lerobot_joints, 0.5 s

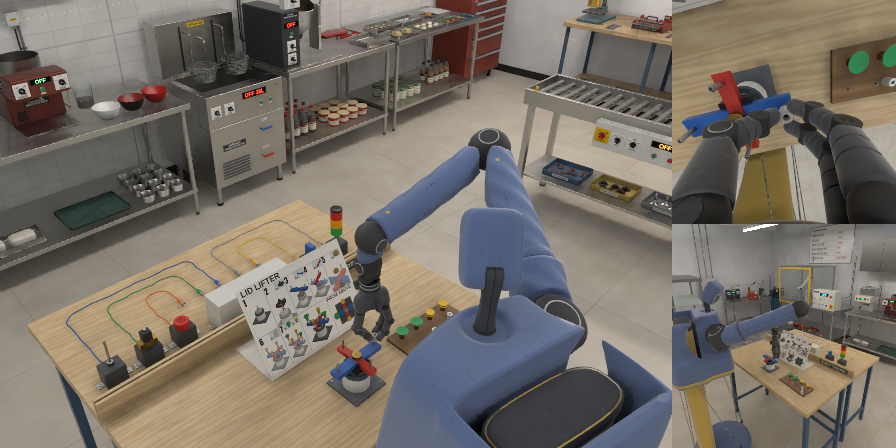R joints 115 29 -115 131 -71 12 -78, 549 -108 156, -4 -7 -100, -8 -99 7, 5, tips 0 -16 176, 15 13 177, -15 10 178. Torso joints 729. Base. Camera -508 672 1372, 72 -44 -53, -53 -85 -1
{"j1.pos": 114.9, "j2.pos": 29.1, "j3.pos": -115.0, "j4.pos": 130.6, "j5.pos": -70.7, "j6.pos": 11.5, "j7.pos": -77.6, "grip.pos": 3, "thumb_x.pos": 0.0, "thumb_y.pos": -15.7, "thumb_z.pos": 176.1, "index_x.pos": 15.2, "index_y.pos": 12.9, "index_z.pos": 177.5, "middle_x.pos": -15.2, "middle_y.pos": 10.4, "middle_z.pos": 177.9, "t1.pos": 729.0, "forward.pos": 0.0, "left.pos": 0.0, "turn_left.pos": 0.0}

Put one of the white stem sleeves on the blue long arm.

{"j1.pos": 114.3, "j2.pos": 28.7, "j3.pos": -116.0, "j4.pos": 130.6, "j5.pos": -69.9, "j6.pos": 10.2, "j7.pos": -77.6, "grip.pos": 0, "thumb_x.pos": 0.0, "thumb_y.pos": -7.5, "thumb_z.pos": 172.8, "index_x.pos": 15.2, "index_y.pos": 6.3, "index_z.pos": 175.3, "middle_x.pos": -15.2, "middle_y.pos": 3.7, "middle_z.pos": 175.1, "t1.pos": 729.2, "forward.pos": 0.0, "left.pos": 0.0, "turn_left.pos": 0.0}
